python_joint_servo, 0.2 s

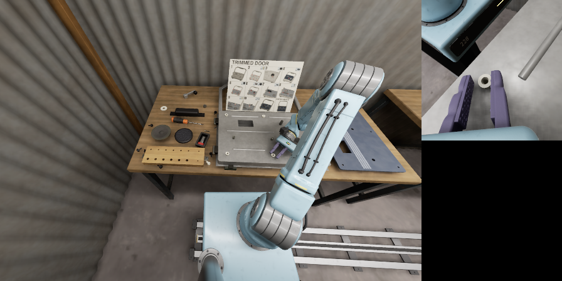R joints 31 47 1 111 -17 102 -25, 354 -116 77, -61 67 -43, 74 67 0, 24. Torso joints 488. Base. Head 0 55. Camera 13 184 665, 57 0 -82, 0 -100 0
arm.servo_j([0.545, 0.821, 0.014, 1.945, -0.294, 1.785, -0.440])
arm.gripper.move(0.024)
torso.move(0.488)
base.move(0.000, 0.000, 0.000)
head.move(0.000, 0.961)

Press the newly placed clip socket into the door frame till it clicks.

arm.servo_j([0.530, 0.775, 0.009, 1.966, -0.280, 1.753, -0.423])
arm.gripper.move(0.007)
